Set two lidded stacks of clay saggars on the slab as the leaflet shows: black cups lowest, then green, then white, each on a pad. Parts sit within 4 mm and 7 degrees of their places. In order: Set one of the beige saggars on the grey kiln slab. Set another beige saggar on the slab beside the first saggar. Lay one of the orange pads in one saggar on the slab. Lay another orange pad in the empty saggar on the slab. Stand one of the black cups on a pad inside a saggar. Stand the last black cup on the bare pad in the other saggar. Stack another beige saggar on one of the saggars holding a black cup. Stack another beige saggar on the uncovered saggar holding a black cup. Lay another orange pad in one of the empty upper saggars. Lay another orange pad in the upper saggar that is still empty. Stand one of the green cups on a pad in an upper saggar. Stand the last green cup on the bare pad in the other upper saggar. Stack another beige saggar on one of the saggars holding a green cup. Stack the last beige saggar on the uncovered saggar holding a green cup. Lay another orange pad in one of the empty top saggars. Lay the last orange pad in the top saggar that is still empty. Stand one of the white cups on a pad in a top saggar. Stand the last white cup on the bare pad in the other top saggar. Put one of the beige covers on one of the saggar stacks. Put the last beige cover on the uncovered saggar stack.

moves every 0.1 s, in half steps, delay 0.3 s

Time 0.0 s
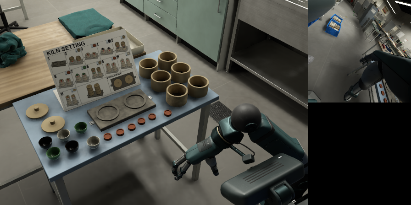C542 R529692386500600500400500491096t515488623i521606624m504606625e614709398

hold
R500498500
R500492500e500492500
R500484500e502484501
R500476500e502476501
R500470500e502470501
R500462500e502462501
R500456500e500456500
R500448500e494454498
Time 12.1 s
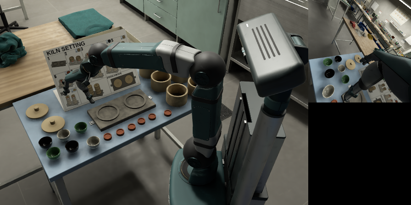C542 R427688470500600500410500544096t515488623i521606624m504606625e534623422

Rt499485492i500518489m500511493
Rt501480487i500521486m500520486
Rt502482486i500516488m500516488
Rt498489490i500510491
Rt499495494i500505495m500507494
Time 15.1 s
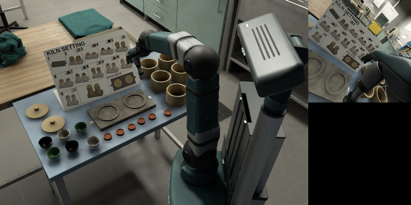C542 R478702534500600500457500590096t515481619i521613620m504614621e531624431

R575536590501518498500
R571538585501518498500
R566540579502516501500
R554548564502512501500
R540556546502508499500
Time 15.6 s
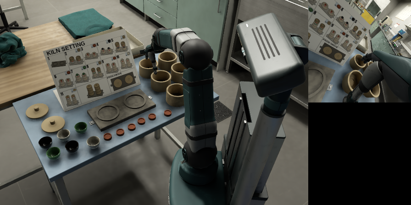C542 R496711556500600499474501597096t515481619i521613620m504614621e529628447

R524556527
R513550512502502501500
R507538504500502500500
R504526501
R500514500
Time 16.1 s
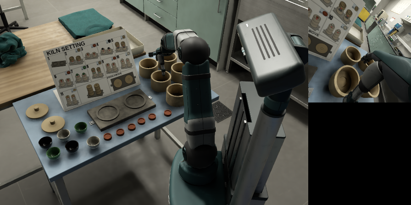C542 R506724569500600500482500598096t515481619i521613620m504614621e529634461

hold
hold
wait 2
R498508499
R499518498
R497534497500498500500
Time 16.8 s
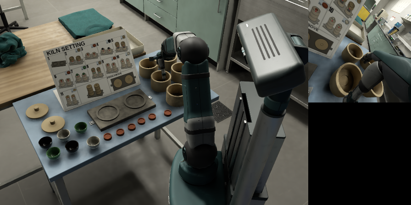C542 R507729569500600500483500599096t515481619i521613620m504614621e529636464

R497544497
R498546499
R500540500
R500528500
R500518500t500504502i500494503m500494503
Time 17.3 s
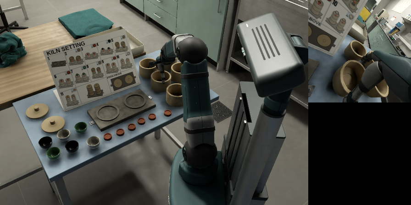C542 R506735568500600500482500598096t515481619i521613620m504614621e529637466

R500508500t500510505i500488505m500488504
R500504500t500510505i500488505m500488504
Rt500502501i500501499m500489501
R500502500500500500500t501501500i500501500m500498500
Rt501515504i500492502m500496500
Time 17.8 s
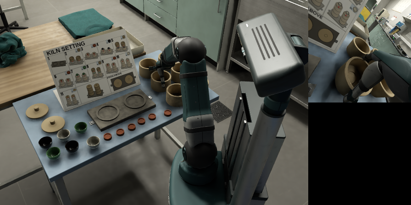C542 R506742569500600500482500598096t515484620i521609622m504609624e528639469

Rt501526505i499484505m500492501
Rt500533505i499477505m500488501
Rt500529504i499479505m500487501
hold
R499504502
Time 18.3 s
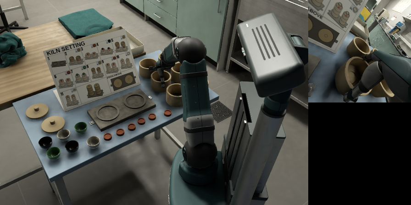C542 R506742568500600500482500598096t516487622i521608623m504603625e528639469

Rt499526504m501486501
R500502500
R501498498
R501488498
R499476498
R493456496502498501500
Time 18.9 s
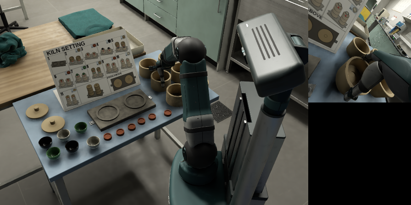C542 R506741569500600500482500598096t515487622i522608623m504604625e528639469

R485438488
R466436470502492501500
R448448453500488500500
R431464438500484500500
R420476427500482500500t498527504i498478505
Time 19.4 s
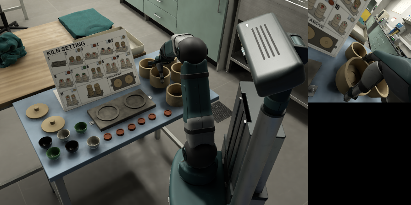C542 R504732567500600500481500598096t515487622i522607623m504604625e528636465

R413482423500480500500
R411484423500478500500
R411486423498478499500
R411486423498478499500
R409484422500476500500
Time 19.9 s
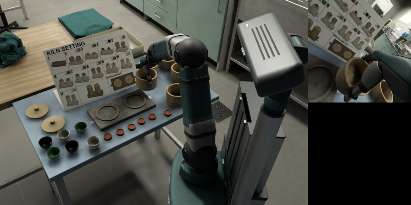C542 R486725550500600501466499594096t514487622i522607623m504604625e526630452

R409484420500476500500
R409484420499476502500
R411486421499476502500
R416490426500478500500t500527504m501486501
R424498434498480499500
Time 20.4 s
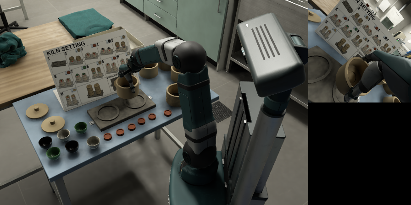C542 R466722532500600501448500586096t514487622i522607623m504604625e524627442

R439516449498484499500
R454534461500488500500
R471544476
R487540488499498502500
R495530495
